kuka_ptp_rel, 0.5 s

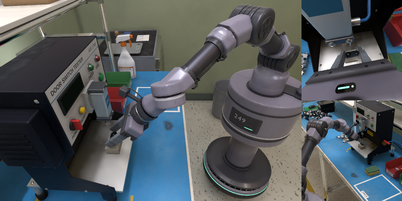R joints 5 52 63 -62 47 -123, 740 -198 134, 45 -54 -71, -71 -70 9, 49. Torso joints 22. Camera 887 203 584, -49 -62 -61, -76 65 -5

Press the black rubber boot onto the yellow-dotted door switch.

PTP_REL {A1 0.01, A2 0.75, A3 0.17, A4 -0.62, A5 -0.68, A6 1.25}
GRIP(38.6)
